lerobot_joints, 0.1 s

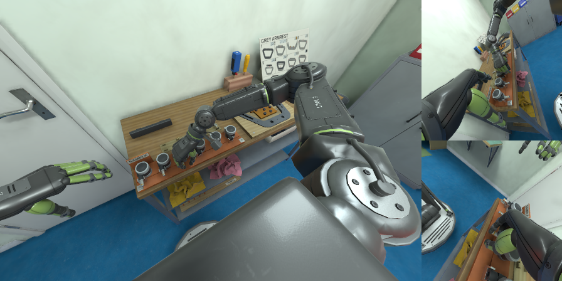R joints 91 47 -113 113 106 -38 -37, 367 -91 43, -4 -1 -100, 0 100 -1, 6, tips 15 31 124, 16 62 125, 6 43 74, -10 40 66, -21 39 60. L joints 54 83 -53 134 114 -44 -31, 332 171 197, 10 -29 -95, -33 89 -31, 96, tips 15 12 123, 21 -106 124, 4 -106 125, -13 -107 122, -28 -104 102. Torso joints 411. Base. Head -30 52. Camera 81 -36 554, 53 -31 -79, -50 -87 0
{"right_j1.pos": 90.7, "right_j2.pos": 47.2, "right_j3.pos": -113.1, "right_j4.pos": 113.1, "right_j5.pos": 105.8, "right_j6.pos": -37.9, "right_j7.pos": -37.0, "right_grip.pos": 7, "right_thumb_x.pos": 14.8, "right_thumb_y.pos": 31.3, "right_thumb_z.pos": 124.3, "right_index_x.pos": 15.9, "right_index_y.pos": 61.8, "right_index_z.pos": 125.2, "right_middle_x.pos": 6.3, "right_middle_y.pos": 43.4, "right_middle_z.pos": 74.1, "right_ring_x.pos": -9.7, "right_ring_y.pos": 40.0, "right_ring_z.pos": 66.1, "right_little_x.pos": -21.0, "right_little_y.pos": 39.3, "right_little_z.pos": 59.6, "left_j1.pos": 54.4, "left_j2.pos": 83.4, "left_j3.pos": -52.5, "left_j4.pos": 133.8, "left_j5.pos": 113.9, "left_j6.pos": -44.1, "left_j7.pos": -30.5, "left_grip.pos": 100, "left_thumb_x.pos": 15.0, "left_thumb_y.pos": 12.0, "left_thumb_z.pos": 123.1, "left_index_x.pos": 21.1, "left_index_y.pos": -105.6, "left_index_z.pos": 124.2, "left_middle_x.pos": 4.0, "left_middle_y.pos": -106.2, "left_middle_z.pos": 125.3, "left_ring_x.pos": -12.6, "left_ring_y.pos": -106.9, "left_ring_z.pos": 121.5, "left_little_x.pos": -28.2, "left_little_y.pos": -104.4, "left_little_z.pos": 102.2, "t1.pos": 411.5, "forward.pos": 0.0, "left.pos": 0.0, "turn_left.pos": 0.0, "pan.pos": -30.0, "tilt.pos": 52.1}

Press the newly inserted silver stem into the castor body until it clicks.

{"right_j1.pos": 92.0, "right_j2.pos": 48.7, "right_j3.pos": -114.4, "right_j4.pos": 117.2, "right_j5.pos": 101.0, "right_j6.pos": -36.0, "right_j7.pos": -31.6, "right_grip.pos": 7, "right_thumb_x.pos": 14.8, "right_thumb_y.pos": 31.4, "right_thumb_z.pos": 124.3, "right_index_x.pos": 12.8, "right_index_y.pos": 62.6, "right_index_z.pos": 125.1, "right_middle_x.pos": 6.2, "right_middle_y.pos": 43.6, "right_middle_z.pos": 73.7, "right_ring_x.pos": -9.7, "right_ring_y.pos": 40.0, "right_ring_z.pos": 66.2, "right_little_x.pos": -21.6, "right_little_y.pos": 39.4, "right_little_z.pos": 59.1, "left_j1.pos": 54.4, "left_j2.pos": 83.8, "left_j3.pos": -52.5, "left_j4.pos": 134.2, "left_j5.pos": 114.0, "left_j6.pos": -43.9, "left_j7.pos": -30.5, "left_grip.pos": 100, "left_thumb_x.pos": 15.0, "left_thumb_y.pos": 11.9, "left_thumb_z.pos": 123.1, "left_index_x.pos": 21.1, "left_index_y.pos": -105.6, "left_index_z.pos": 124.2, "left_middle_x.pos": 4.0, "left_middle_y.pos": -106.2, "left_middle_z.pos": 125.3, "left_ring_x.pos": -12.6, "left_ring_y.pos": -106.9, "left_ring_z.pos": 121.5, "left_little_x.pos": -28.2, "left_little_y.pos": -104.3, "left_little_z.pos": 102.2, "t1.pos": 411.5, "forward.pos": 0.8, "left.pos": 0.0, "turn_left.pos": 0.0, "pan.pos": -30.0, "tilt.pos": 52.1}
